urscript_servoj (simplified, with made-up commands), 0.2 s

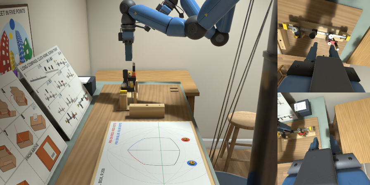R joints 9 -1 144 6 -107 -6, 458 -256 320, 59 0 -80, 0 -100 0, 40. L joints -24 35 76 0 -110 24, 578 -10 203, 0 0 -100, 0 -100 0, 42. Torso joints 825. Base. Camera 495 1310 475, 3 -95 -32, -100 -3 -1
right: servoj([0.1655, -0.0171, 2.5216, 0.1047, -1.8735, -0.1012])
right: rq_move(147)
left: servoj([-0.4232, 0.6026, 1.3200, 0.0037, -1.9214, 0.4203])
left: rq_move(140)
set_torso([0.825])
set_base([0.000, 0.000, 0.0000])

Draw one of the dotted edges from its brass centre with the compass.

right: servoj([0.1690, -0.0183, 2.5214, 0.1069, -1.8720, -0.1030])
left: servoj([-0.3626, 0.5932, 1.3278, -0.0053, -1.9247, 0.4942])
